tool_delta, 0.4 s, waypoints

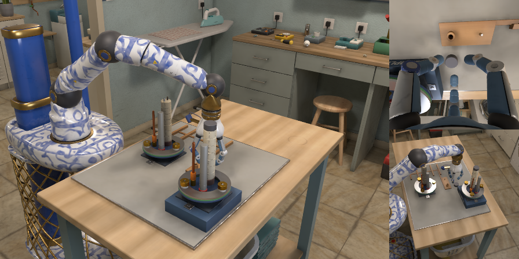R 55 630 1057, -2 100 0, 94 2 34, 46, tips 0 -31 147, 27 15 147, -27 16 146. Base. Camera 1538, 1 45 90, 100 -1 0

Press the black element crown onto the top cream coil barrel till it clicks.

R477506522499498506499t500500500i501500500m500500500 B500500500
